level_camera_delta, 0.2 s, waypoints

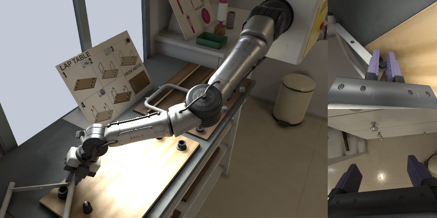R 569 756 1520, -38 91 19, 46 0 89, 94. L -281 710 587, -53 84 -10, 83 54 15, 15. Base. Camera 760, 0 60 80, 100 -1 0

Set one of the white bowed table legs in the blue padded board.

R500500500500500500500 L500499504500500500485 B500500500
